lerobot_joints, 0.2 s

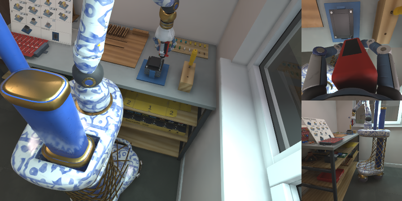R joints 63 10 29 115 -3 50 89, 391 -234 1070, 11 -2 -99, -53 -85 -4, 37, tips 0 -27 145, 32 12 146, -10 14 142. Torso joints 582. Base. Camera -388 -290 1628, 63 6 -78, 22 -97 10
{"j1.pos": 62.8, "j2.pos": 10.4, "j3.pos": 28.5, "j4.pos": 114.6, "j5.pos": -2.8, "j6.pos": 50.2, "j7.pos": 89.1, "grip.pos": 26, "thumb_x.pos": 0.0, "thumb_y.pos": -27.4, "thumb_z.pos": 145.3, "index_x.pos": 32.3, "index_y.pos": 12.2, "index_z.pos": 146.2, "middle_x.pos": -10.2, "middle_y.pos": 13.9, "middle_z.pos": 141.6, "t1.pos": 582.5, "forward.pos": 0.0, "left.pos": 0.0, "turn_left.pos": 0.0}

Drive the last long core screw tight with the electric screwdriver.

{"j1.pos": 62.6, "j2.pos": 10.7, "j3.pos": 28.4, "j4.pos": 115.0, "j5.pos": -3.1, "j6.pos": 49.4, "j7.pos": 89.3, "grip.pos": 15, "thumb_x.pos": -1.0, "thumb_y.pos": -3.4, "thumb_z.pos": 134.3, "index_x.pos": -0.8, "index_y.pos": -11.6, "index_z.pos": 126.2, "middle_x.pos": 9.1, "middle_y.pos": 3.1, "middle_z.pos": 127.9, "t1.pos": 582.6, "forward.pos": 0.0, "left.pos": 0.0, "turn_left.pos": 0.0}
